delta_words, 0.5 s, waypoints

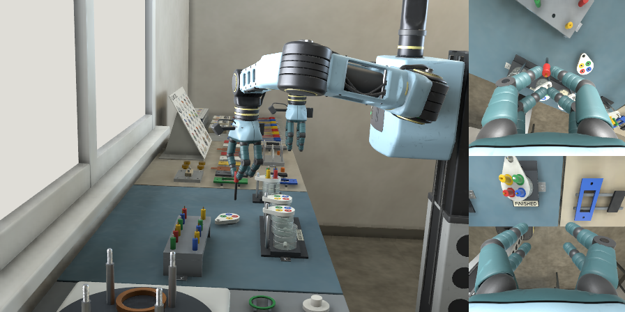R 208 341 1718, 0 100 0, 2 0 100, 55, tips 18 -35 131, 19 35 131, -19 36 131, -19 -35 131. L 34 330 1289, -1 100 0, -47 0 88, 7, tips 19 11 131, 19 -13 131, -19 -6 129, -19 7 129. Base. Camera 1313, 1 22 98, 100 -3 0

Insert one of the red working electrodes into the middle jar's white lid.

R right 0 open 1i500500500m500500500r500500500 L right 131 down 22 away 39 tipright 1 close 7t500495498i500509496m500503499r500498499 B500500500
